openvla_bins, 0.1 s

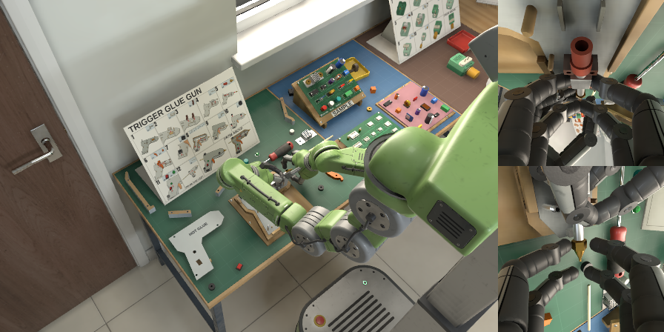R 148 9 1498, -31 14 94, -51 -86 -4, 19, tips 18 -17 146, 18 18 146, -18 11 144, -18 -11 144. L 91 37 1467, 56 6 83, -61 -65 46, 13, tips 18 14 145, 18 -15 145, -18 -5 145, -18 4 145. Base. Camera 2009, 0 -58 -81

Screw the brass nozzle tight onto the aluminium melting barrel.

129 128 128 141 121 134 29 128 124 128 128 128 128 128 128 128 128 128 128 128 128 128 128 128 128 0 128 128 128 128 128 128 128 128 128 128 128 128 128 128 128
